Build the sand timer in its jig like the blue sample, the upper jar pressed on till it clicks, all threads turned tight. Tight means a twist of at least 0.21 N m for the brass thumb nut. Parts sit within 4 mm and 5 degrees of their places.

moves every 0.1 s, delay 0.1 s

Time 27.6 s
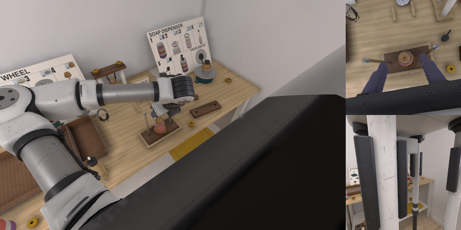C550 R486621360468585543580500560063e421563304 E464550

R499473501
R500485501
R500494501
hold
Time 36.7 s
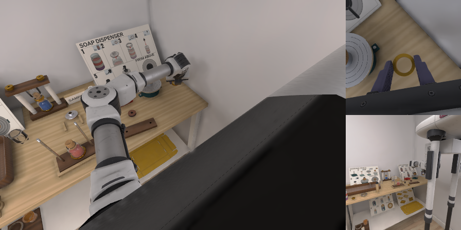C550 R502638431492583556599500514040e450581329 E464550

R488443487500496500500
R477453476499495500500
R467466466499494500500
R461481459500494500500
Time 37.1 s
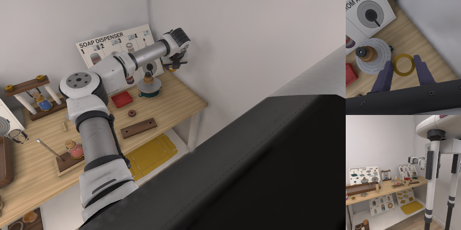C550 R497614425489583555598500520040e444568325 E464550

R457493455500495500500
R456499454499495500500
R457500454499494500500e461493458
R457500453499494500500e464493455
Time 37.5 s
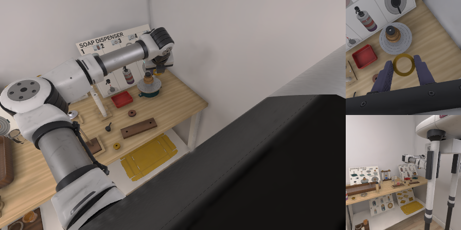C550 R479609406484583554596500528040e425563309 E464550

R457501453499495500500
R457501453500495499500
R457501454500495499500
R457501454499494500500
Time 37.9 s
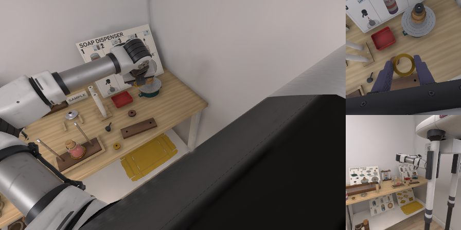C550 R460609386480583553593500536040e410561288 E464550

R457501453499494500500
R457501453500495500500
R456500454500495500500
R456500454500495500500
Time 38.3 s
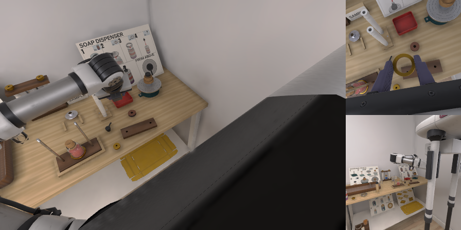C550 R441609365476583551590500543040e401562263 E464550

R457501454500495500500
R458501454499494499500
R458503454499494499500
R459510455500494500500
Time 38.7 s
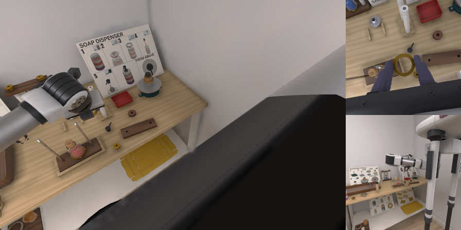C550 R422609345472583548587500550040e400565235 E464550

R462519459500495500500
R471533468500495500500
R481543479500495500500
R491538490
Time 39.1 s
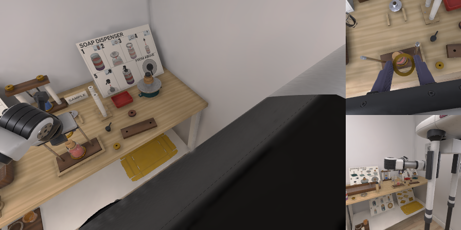C550 R406618327469583546582499557040e405573212 E464550

R497527496500498501500
R500514499
hold
R500500500
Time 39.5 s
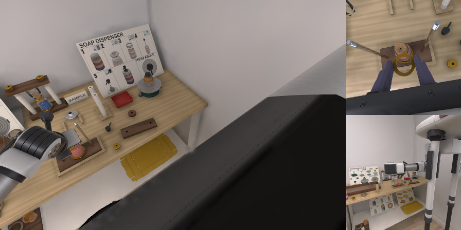C550 R404630325466583545580500560040e406580209 E464550

hold
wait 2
R493501507
R487501514499500499500
R485503518
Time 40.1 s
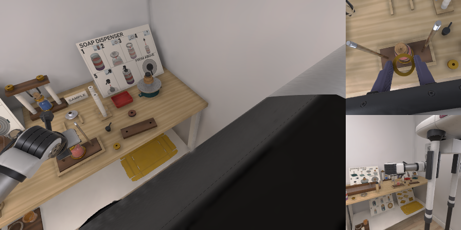C550 R402630326466583545580500560040e406580210 E464550

R485505517
R491509510
R497512504
R499512501
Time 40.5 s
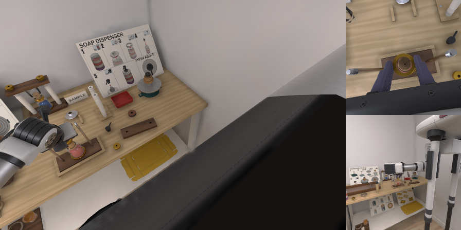C550 R397633332467584544580500560040e403581217 E464550

R500510500
R501509500
R500508500
R500508500
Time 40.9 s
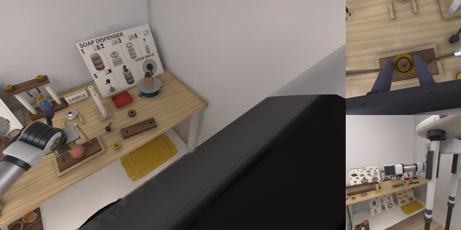C550 R397638332467583544580500560040e403584217 E464550

R500508499
R500505499
R500502500e500498501
Re499495501
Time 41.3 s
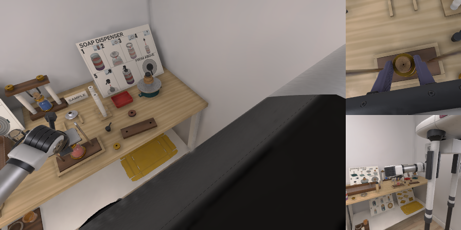C550 R396641332467583544580500560040e404586217 E464550

hold
hold
R500500500500500500515
hold
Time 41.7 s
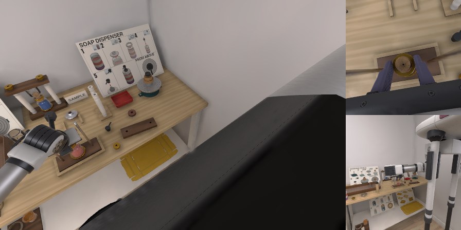C550 R397640332467583544580500560040e403584217 E464550

hold
hold
hold
hold
hold
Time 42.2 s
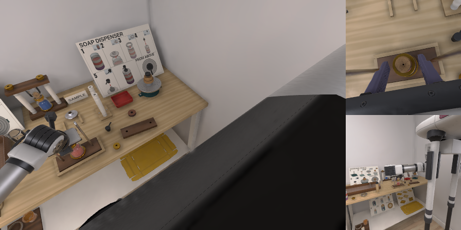C550 R397640332467583544580500560055e403584217 E464550

hold
R500498500
R501488498
R502477496
R503468495
R503463496
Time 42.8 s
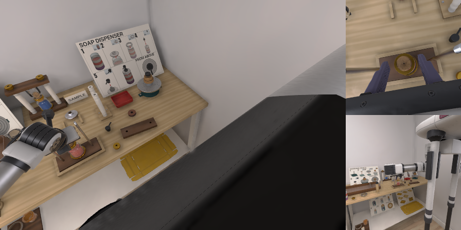C550 R397635332467583544580500560055e404581216 E464550

R501457498
R500453499
R500460500
R500472501
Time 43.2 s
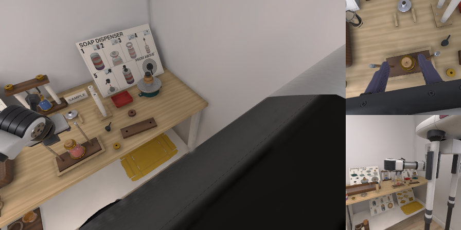C550 R398617330467583544580500560055e404571215 E464550

R499486501
hold
hold
hold
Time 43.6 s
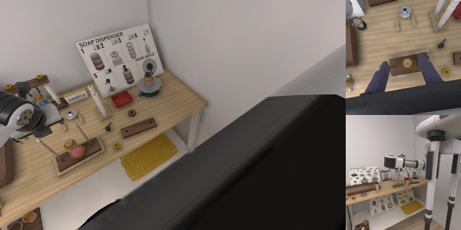C550 R398609330467583544580500560055e405567215 E464550

E508499
E530496
E563492
E595488
E619486
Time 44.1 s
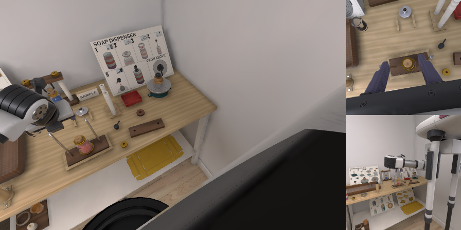C549 R409609341472583548586500551055e403568225 E470549

E628484
E622485
E600488
E566492
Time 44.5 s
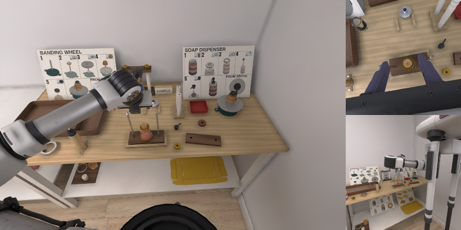C545 R476610371500583555600500501055e413569274 E500546

hold
hold
hold
hold
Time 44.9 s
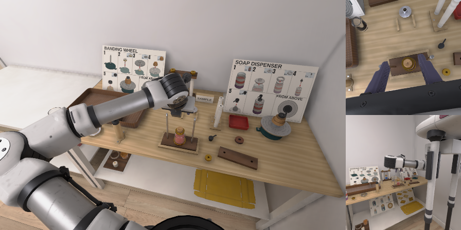C544 R507611372512583554598500478055e424569292 E513544

hold
hold
R495500511500496500524
R488500525500492500500
R482501539501489500500
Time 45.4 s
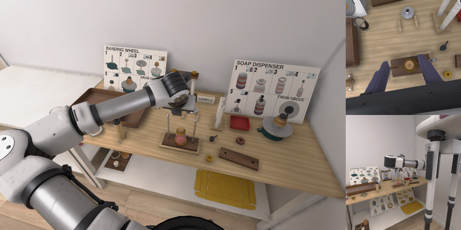C544 R506611375510583554598500482055e425569293 E513544

R477501550501485500500
R475500555501483500500
R474500557501482501500
R473500558502481501500
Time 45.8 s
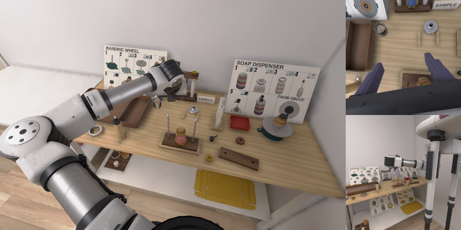C544 R496611397498583556600500504079e430569301 E513544

R473500558502481501500
R474504557502481501500
R474511555502481501500
R477526547502481501500
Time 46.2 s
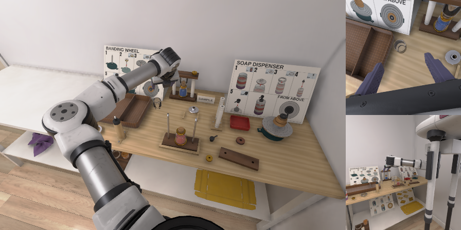C544 R485612422481582554595500532079e442569315 E513544

R481541537502481502500
R488550523502483502500
R494552510502487501500
R498542502501492501500
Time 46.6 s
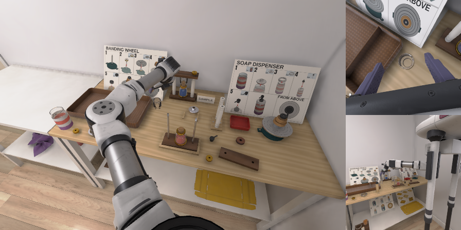C544 R478630436467581549583500556079e456577326 E513544

R500528500501495501500
R500514499
hold
hold
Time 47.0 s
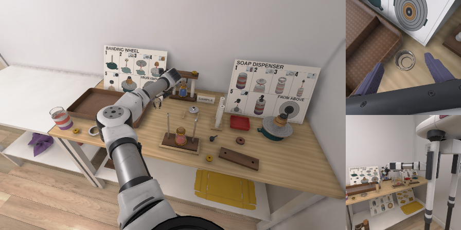C544 R477640436463580548579500561079e459584328 E513544

hold
R497511506
R493521511500500499500
R493528509
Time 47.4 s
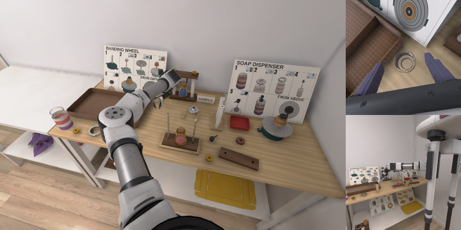C544 R476643438463580548579500561079e460585328 E513544

R495528506
R498526503
R500521501
R500513499
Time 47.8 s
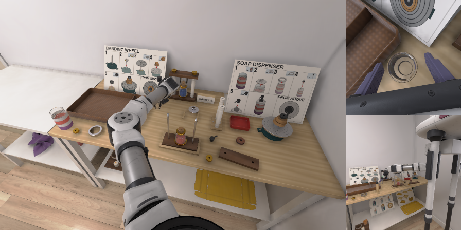C544 R474656440463580547579500561079e464592329 E513544

hold
R500500500
hold
R500500500500500500460
R500500500500500500460
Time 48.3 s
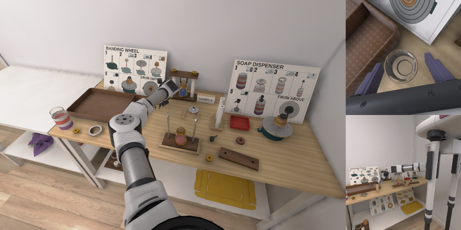C544 R474657440463580548579500561079e464593329 E513544

R500500500500500500460
R500500500500500500460
R500500500500500500460
R500500500500500500460
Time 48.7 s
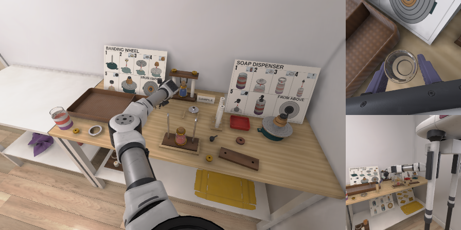C544 R474657440463580548579500561050e464593329 E513544

R500498500500501500490
R500488500500502500490
R500476501500502500490
R500461501500504500500
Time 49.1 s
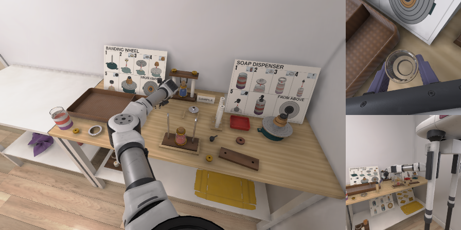C544 R474655440464580548580500560049e463592329 E513544

R501449501499506500500
R501442501499507500500
R501441500500507500500
R502441496500508500500
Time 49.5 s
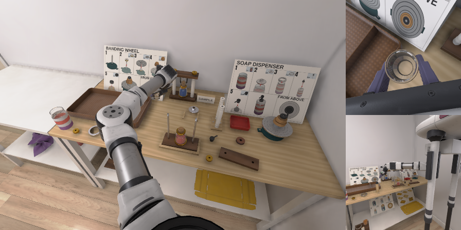C544 R475634441468580550585500553049e459582328 E513544

R505443490500510499500
R511450477500512499500
R516461464500513500500
R520476454500514500500
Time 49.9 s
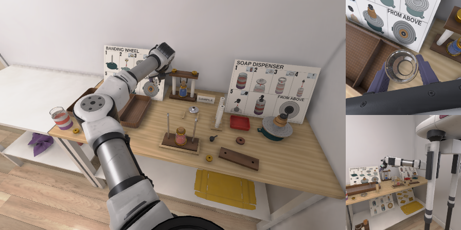C544 R478610435476580555592500540049e451570322 E513544

R522489447499513499500
R523497445499513499500
R524499444499513499500
R524500444499513499500
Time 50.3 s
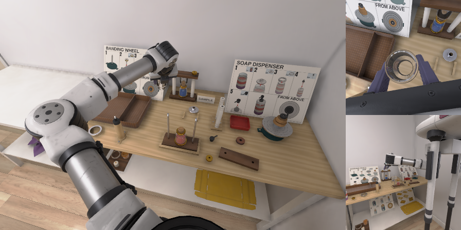C544 R487603413487580559598500521049e437565309 E513544

R524500444500513500500
R524501444500512500500
R524503444499512499500
R524509445499514499500
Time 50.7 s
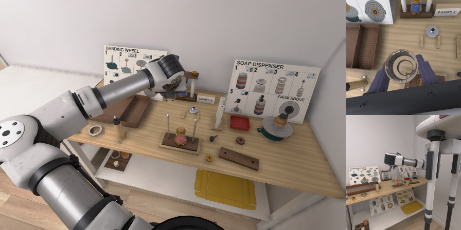C544 R497603388498580561600501502049e428565296 E513544

R522516450499514499500
R516530468499511499500
R510541488500508499500
R507540505500505499500
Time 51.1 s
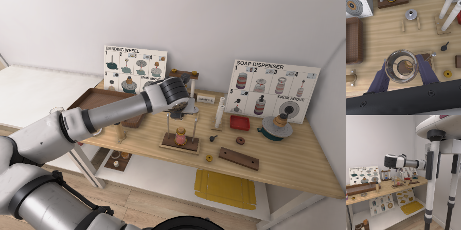C544 R506610369510580559598500483049e422570288 E513544

R505531514
R504522516500501500500
R503515514
R502508508
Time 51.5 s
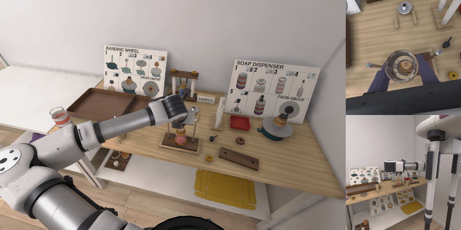C544 R508625373513580558598500478049e423578291 E513544

R501502503500500500500
hold
hold
R500504500
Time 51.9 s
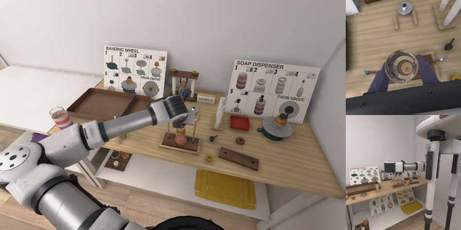C544 R508627375514580558597500478049e424579293 E513544

R501509500
R501511500
R501509500
R500508500
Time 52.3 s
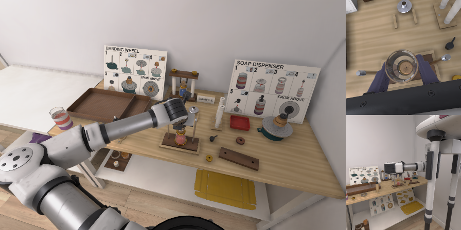C544 R509630375514580558597500478049e424581293 E513544

R500508500
R500507500e500501500
R500506500e500500500
R500506500
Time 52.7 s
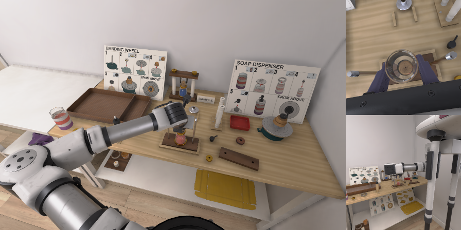C544 R509634375514580558598500478049e424583293 E513544

R500506499
R500509500
R500511500
R500511500
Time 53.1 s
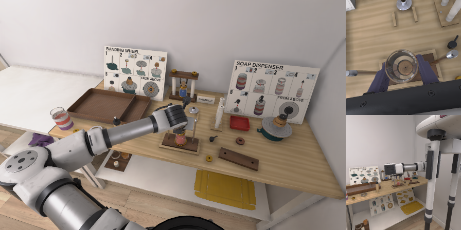C544 R509635376514579559597500478049e424584293 E513544

hold
hold
R500512500
R500513500
R500514500
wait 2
R500509501
R500504501
R500499500
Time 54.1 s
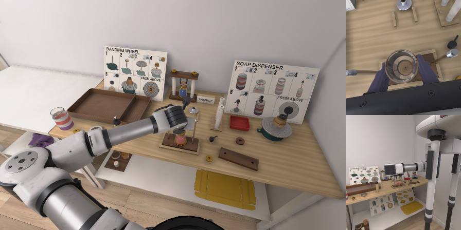C544 R509635376514579560597500478049e424584293 E513544

R500495500
R500494500
hold
hold
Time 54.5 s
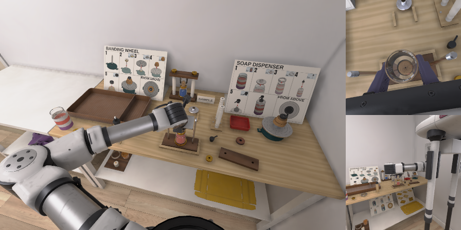C544 R509633375514580558597500478049e424583293 E513544

hold
R500502500
R500505500
hold
hold
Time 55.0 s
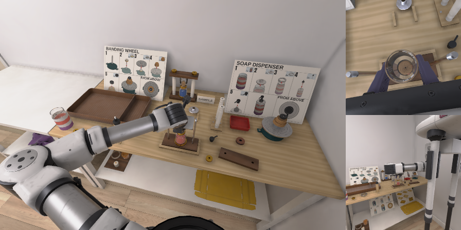C544 R509635375513580558597500478049e424584293 E513544

R500500500
hold
R500500500501500500514
hold
R500500500500500500500
hold
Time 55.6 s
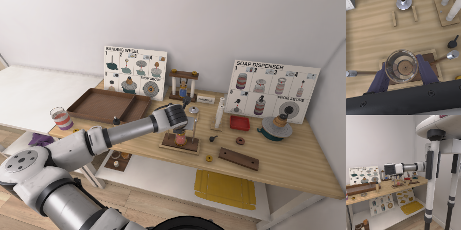C544 R509635375513580559597500478053e424584293 E513544

hold
hold
R500499499
R500491498
R499481497
